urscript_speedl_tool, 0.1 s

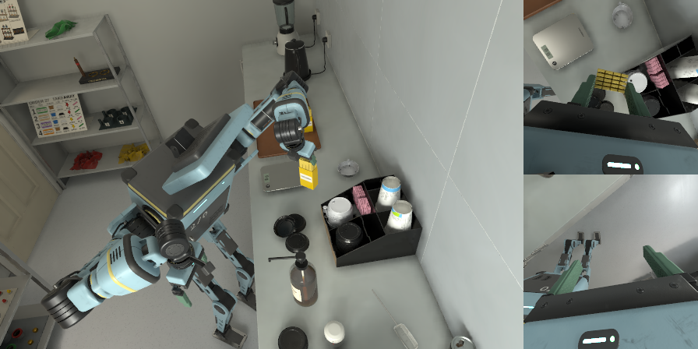R -311 856 486, 0 100 -1, -28 -1 -96, 110. L 33 858 943, 25 91 33, 80 0 -60, 53. Base. Camera 1165, -10 69 72, 99 15 0

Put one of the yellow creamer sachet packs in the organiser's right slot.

speedl(in_tool([0.000, 0.000, 0.000, 0.00, 0.00, 0.00]), a=5) # right
rq_move(1) # right
speedl(in_tool([0.000, 0.000, 0.000, 0.00, 0.00, 0.00]), a=5) # left
rq_move(135) # left
set_base([-0.019, 0.038, -0.26])
